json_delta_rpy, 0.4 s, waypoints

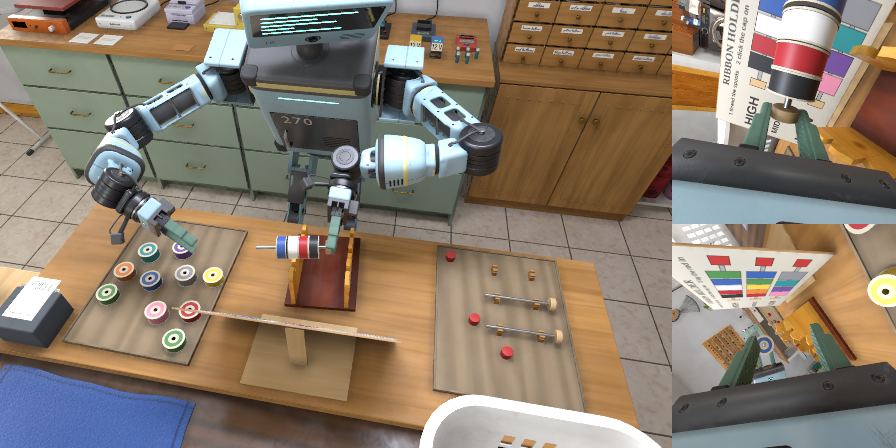R 625 -178 197, 23 84 -49, -39 -38 -84, 62. L 585 140 206, 92 -2 -40, -40 -8 -91, 30. Base. Camera 1209 262 955, -67 -12 -73, -17 98 0

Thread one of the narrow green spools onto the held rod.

{"right": {"position": {"x": 20.5, "y": -89.9, "z": -32.1}, "rotation": {"roll": -25.4, "pitch": -11.6, "yaw": 13.2}}, "left": {"position": {"x": -4.7, "y": 27.1, "z": 0.3}, "rotation": {"roll": -0.1, "pitch": -0.1, "yaw": 0.1}, "grip": 0.00}, "base": {"forward": 0.0, "left": -0.1, "turn_left": 0.0}}
